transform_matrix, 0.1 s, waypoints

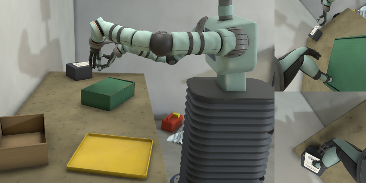R 680 -341 84, 99 14 0, 0 0 -100, 29, tips 13 19 104, 18 60 105, 4 60 105. L 640 86 163, -6 11 -99, -45 89 12, 68, tips 13 1 105, 17 -79 105, 4 -79 106. Base. Camera 495 1439 537, -3 -94 -34, -100 2 4
right matrix: 0.137 -0.003 0.991 0.680 -0.991 0.001 0.137 -0.341 -0.001 -1.000 -0.003 0.084; gripper: 0.029; thumb: 0.013 0.019 0.104; index: 0.018 0.060 0.105; middle: 0.004 0.060 0.105
left matrix: -0.893 -0.447 -0.055 0.640 -0.451 0.886 0.108 0.086 0.001 0.122 -0.993 0.163; gripper: 0.068; thumb: 0.013 0.001 0.105; index: 0.017 -0.079 0.105; middle: 0.004 -0.079 0.106
base: 0.000 0.000 0.000

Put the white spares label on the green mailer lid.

right matrix: 0.141 0.001 0.990 0.683 -0.990 -0.003 0.141 -0.340 0.004 -1.000 0.001 0.080; index: 0.017 0.061 0.106
left matrix: -0.889 -0.456 -0.055 0.640 -0.459 0.882 0.108 0.086 -0.001 0.122 -0.993 0.163; gripper: 0.069; index: 0.017 -0.080 0.106
